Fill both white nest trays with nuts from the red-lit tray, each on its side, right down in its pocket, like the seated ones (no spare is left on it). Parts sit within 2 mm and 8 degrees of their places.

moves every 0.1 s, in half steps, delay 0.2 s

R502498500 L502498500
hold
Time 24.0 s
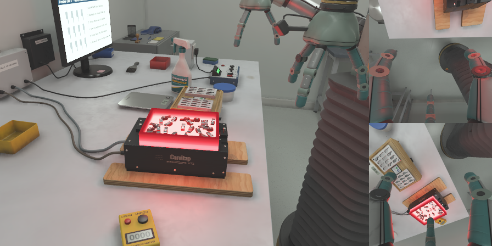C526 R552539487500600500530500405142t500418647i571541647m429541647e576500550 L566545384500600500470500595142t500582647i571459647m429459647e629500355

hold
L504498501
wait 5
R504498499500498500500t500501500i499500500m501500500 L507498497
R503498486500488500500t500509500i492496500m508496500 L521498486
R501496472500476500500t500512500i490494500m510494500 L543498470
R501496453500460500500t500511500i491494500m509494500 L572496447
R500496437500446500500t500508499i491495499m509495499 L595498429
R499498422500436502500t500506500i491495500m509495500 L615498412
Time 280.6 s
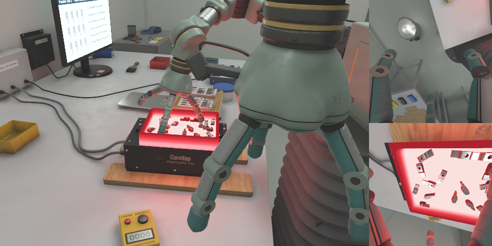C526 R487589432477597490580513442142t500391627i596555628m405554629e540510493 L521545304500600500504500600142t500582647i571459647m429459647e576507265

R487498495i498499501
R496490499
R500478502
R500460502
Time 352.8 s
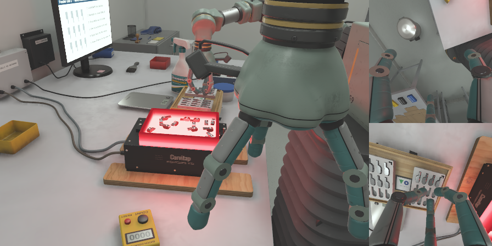C526 R515588498505600498463500407018t500483646i515509647m485509646e574518530 L521545305500600500504500600142t500582647i571459647m429459647e576507265

R454480359476390489500
R454484359473390491500
R452488358471390492500
R455492365469396492500
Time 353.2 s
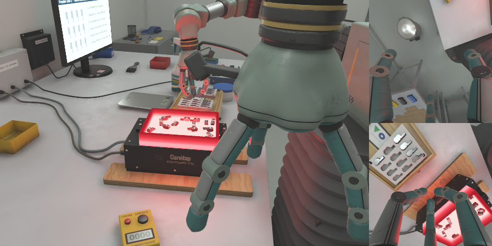C526 R507584475515599494522490403018t500483646i515509647m485509646e557513516 L521545305500600500505500600142t500582647i571459647m429459647e576507265

R461494378469406494500
R469498398472422497500
R477502422478438498500
R486504446484458499500
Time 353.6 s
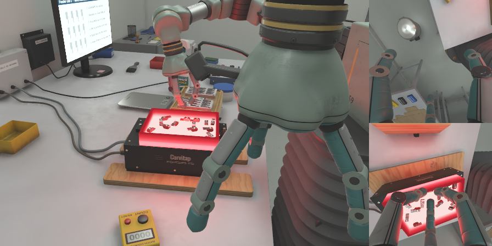C526 R499582453525596490571474434018t500483646i515509647m485509646e542513498 L521545304500600500504500600142t500582647i571459647m429459647e576507265

R492506468490474500500
R497504485494486501500
R499502494
hold
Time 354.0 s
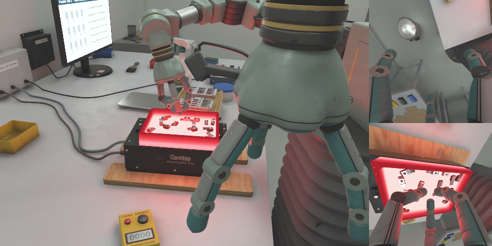C526 R496583442530595488586468460018t500483646i515509647m485509646e536515488 L521545304500600500504500600142t500582647i571459647m429459647e576507265

hold
hold
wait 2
R503498505
hold
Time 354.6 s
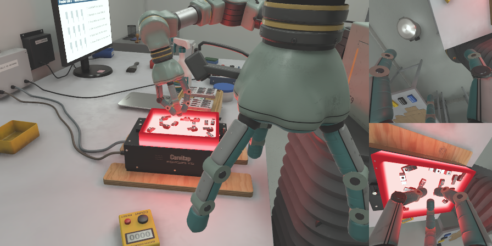C526 R495584441530595487587468463018t500483646i515509647m485509646e536516487 L521545304500600500504500600142t500582647i571459647m429459647e576507265

hold
hold
R504498503
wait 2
R504518503500502500500
R504538503
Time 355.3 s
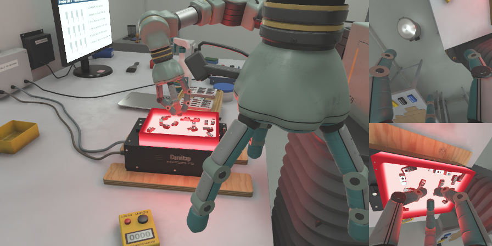C526 R495584441530595487587468463018t500483646i515509647m485509646e536516488 L521545304500600500504500600142t500582647i571459647m429459647e576507265

R504544503
R502536502500502500500
R498520502
R495510503
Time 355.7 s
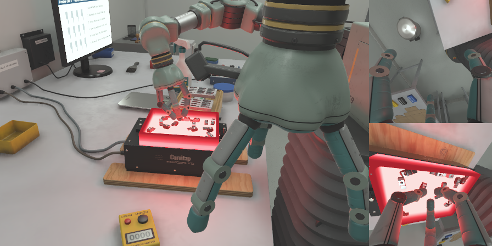C526 R496588441530595487587467462018t500483646i515509647m485509646e535519488 L521545304500600500504500600142t500582647i571459647m429459647e576507265

R495506505t500496502
R493504507
R491504506t500493504
R490504508t500491504
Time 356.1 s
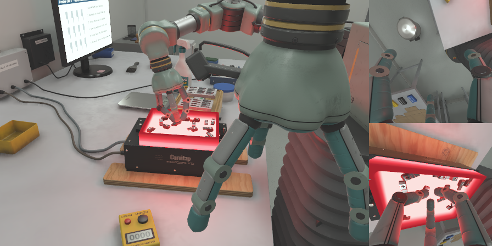C526 R495590441530595487586468461015t500488644i515509647m485509646e535520488 L521545304500600500505500600142t500582647i571459647m429459647e576507265

R490504508t500490505
R493504507t500490505
R491494506t500499500
R493488507t500501499
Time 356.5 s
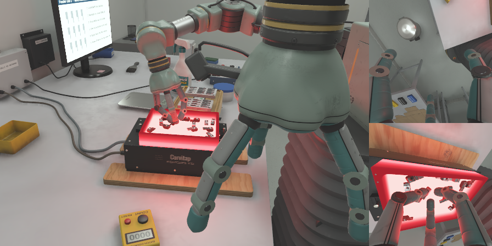C526 R493591442530595487586467462019t500481647i515509647m485509646e534521487 L521545304500600500504500600142t500582647i571459647m429459647e576507265

R493478507
R495466505498498502500t500502499
R497460504495486505500
R502456502492470509500
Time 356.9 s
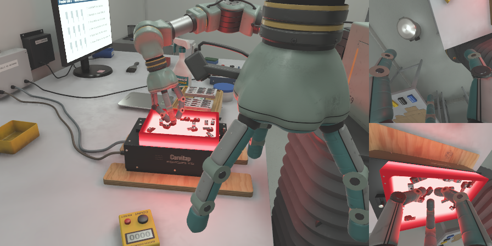C526 R491590443530595487586467462019t500481647i515509647m485509646e534520485 L521545304500600500504500600142t500582647i571459647m429459647e576507265

R504462501487446514500t500501500
R506466501484424519500
R506474501481406523500
R506480501479394524500
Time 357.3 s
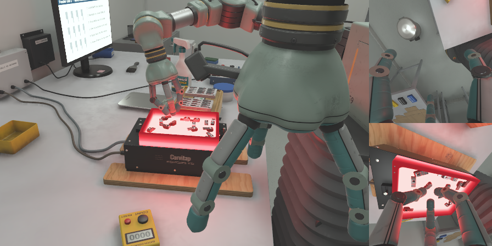C526 R490584443528595487592470475019t500482647i515509647m485509646e535516486 L521545304500600500505500600142t500582647i571459647m429459647e576507265

R506486501481388525500
R506492501481386525500
R506494501485384524500
R506496501488384522500
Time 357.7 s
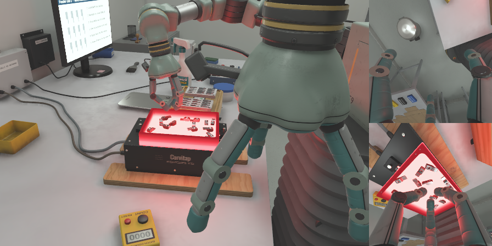C526 R490580443521597491593483531018t500483647i515509647m485509646e537513488 L521545304500600500504500600142t500582647i571459647m429459647e576507265

R506498501490382520500
R506502501492382521500
R506506501494382519500
R506510501497384518500
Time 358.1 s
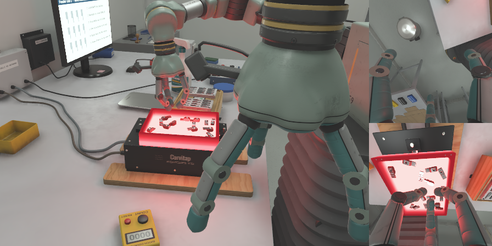C526 R491580443513599495556497583018t500483647i515509647m485509646e538511490 L521545304500600500504500600142t500582647i571459647m429459647e576507265

R506512501499392516500
R504512501500406512500
R504514501500424510500
R504514501500442508500
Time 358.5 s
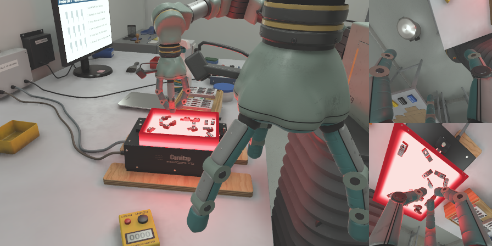C526 R491582443505600498494502600018t500483647i515509647m485509646e539511492 L521545304500600500504500600142t500582647i571459647m429459647e576507265

R504514501501462504500
R504512503502478502500
hold
hold
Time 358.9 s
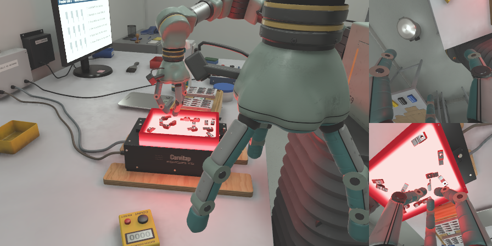C526 R491584443500600500458500591018t500483647i515509647m485509646e540511493 L521545304500600500504500600142t500582647i571459647m429459647e576507265

hold
hold
R506504499500504500500
R508510500500506500500
R508516500
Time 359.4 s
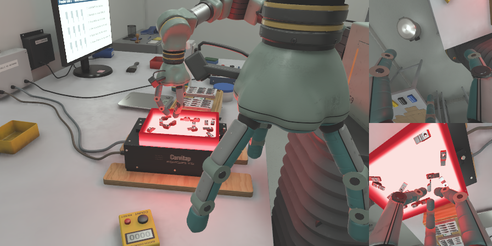C526 R491586443500600500454500589018t500483647i515509647m485509646e540511493 L521545304500600500505500600142t500582647i571459647m429459647e576507265

R506518501
R504518501
R504518503
R502514502
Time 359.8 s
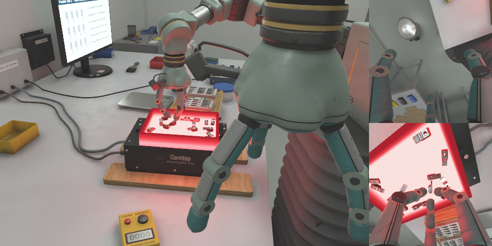C526 R492588443500600500456500590018t500483647i515509647m485509646e539513493 L521545304500600500504500600142t500582647i571459647m429459647e576507265

R502510502t500505500i496498500m503498501
Rt500506500i495497500
Rt500506500m504498500
Rt500506500i495497500m505497500
